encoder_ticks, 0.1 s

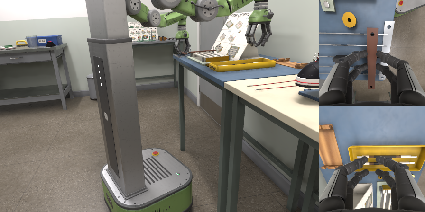R joints 12 -5 63 55 118 150 -53, 517 -286 935, 1 0 -100, -94 35 -1, 17, tips 18 -16 146, 18 17 146, -18 16 147, -18 -16 147. L joints 17 1 52 47 43 -125 6, 530 332 848, 0 1 -100, -94 35 0, 16, tips 18 16 146, 18 -16 146, -18 -16 146, -18 16 146. Torso joints 735. Base. Camera -446 -997 1055, 46 81 -35, 86 -51 -6
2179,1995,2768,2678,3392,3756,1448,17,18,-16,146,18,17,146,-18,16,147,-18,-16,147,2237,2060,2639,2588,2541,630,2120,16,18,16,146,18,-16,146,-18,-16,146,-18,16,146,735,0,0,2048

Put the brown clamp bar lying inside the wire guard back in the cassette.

2180,1995,2768,2678,3392,3756,1448,17,18,-16,146,18,16,146,-18,16,147,-18,-16,147,2229,2043,2709,2581,2589,554,2153,1,18,1,140,18,6,135,-18,8,135,-18,-7,135,735,0,0,2048
